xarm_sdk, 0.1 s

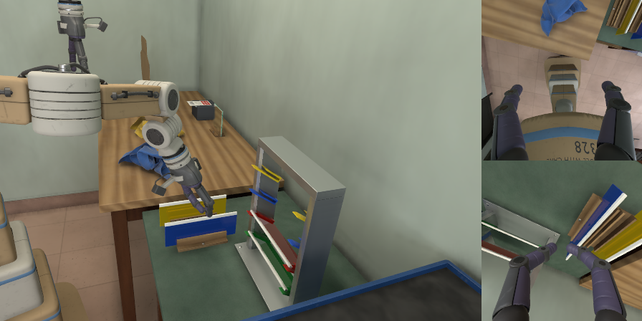R 499 -447 100, 37 -17 -91, -7 97 -21, 14, tips 0 -16 146, 0 15 146. L 347 1 354, 0 0 -100, 0 -100 0, 126, tips 0 75 146, 0 -74 147. Base. Camera 142 -1013 574, 56 70 -44, 80 -60 8
right.set_servo_cartesian([498.5, -447.4, 100.4, -166.8, 20.2, -171.2])
right.set_gripper_position(97)
right.move_thumb(0.0, -15.9, 145.9)
right.move_index(0.0, 15.2, 146.4)
left.set_servo_cartesian([347.1, 0.6, 354.2, -179.9, 0.1, 0.0])
left.set_gripper_position(850)
left.move_thumb(0.0, 74.6, 146.0)
left.move_index(0.0, -74.1, 146.5)
base.move(0.0, 0.0, 0.0)

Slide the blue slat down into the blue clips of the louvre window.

right.set_servo_cartesian([495.1, -428.7, 96.0, -172.3, 18.0, -180.7])
right.set_gripper_position(98)
right.move_thumb(0.0, -15.3, 146.1)
right.move_index(0.0, 15.0, 146.7)
left.set_servo_cartesian([347.4, 0.6, 354.1, -179.8, 0.1, 0.0])
base.move(0.1, 0.0, 0.0)
